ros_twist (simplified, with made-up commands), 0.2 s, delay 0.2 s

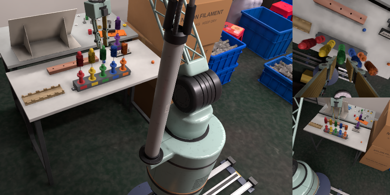R 771 -17 1032, -17 -5 -98, 26 -97 0, 36. Base. Camera -435 635 1858, 56 -49 -67, -57 -81 11

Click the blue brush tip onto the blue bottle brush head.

twist: {linear: {x: 0.156, y: -0.088, z: -0.041}, angular: {x: 0.02, y: -0.11, z: -0.20}}
gripper: {position: 0.036}
cmd_vel: {linear: {x: 0.000, y: 0.000}, angular: {z: 0.00}}
